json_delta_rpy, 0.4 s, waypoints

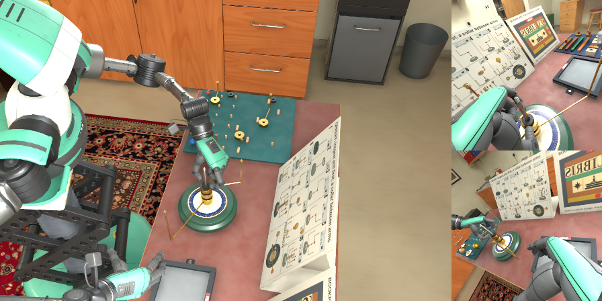R 296 -336 923, -9 88 -48, 96 -5 -27, 96, tips 15 -12 123, 21 106 124, 4 106 125, -13 107 122, -28 104 102. L 468 -96 867, -25 -26 -93, -72 70 0, 18, tips 17 -24 106, 17 -70 108, 6 -44 66, -10 -40 58, -22 -42 53. Base. Camera 493 -870 1869, 3 67 -74, 100 -7 -2

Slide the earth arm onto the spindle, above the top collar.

{"right": {"thumb": {"thumb_x": -0.1, "thumb_y": 0.1, "thumb_z": 0.0}, "index": {"index_x": 0.1, "index_y": 0.0, "index_z": 0.0}, "ring": {"ring_x": 0.0, "ring_y": -0.1, "ring_z": 0.0}}, "left": {"position": {"x": 0.1, "y": -0.2, "z": 5.4}, "rotation": {"roll": 0.0, "pitch": -0.1, "yaw": 0.1}, "thumb": {"thumb_x": -0.2, "thumb_y": 0.4, "thumb_z": 0.0}, "index": {"index_x": -0.1, "index_y": 0.8, "index_z": 0.0}, "middle": {"middle_x": 0.0, "middle_y": 0.3, "middle_z": 7.5}, "ring": {"ring_x": 0.0, "ring_y": 0.3, "ring_z": 6.0}, "little": {"little_x": 0.6, "little_y": 1.9, "little_z": 6.3}}}
